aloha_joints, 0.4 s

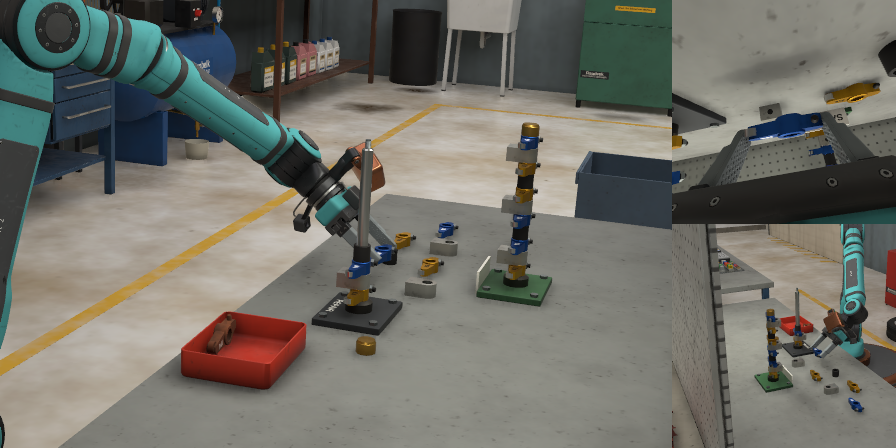R joints -80 11 110 -62 51 101, 341 695 61, 73 22 -65, -29 96 0, 82. Camera 1331 -882 615, -55 79 -26, 81 58 5
[-1.391, 0.196, 1.920, -1.075, 0.883, 1.762, 0.75]

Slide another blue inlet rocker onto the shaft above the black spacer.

[-1.378, 0.066, 1.900, -0.979, 0.951, 1.593, 0.66]
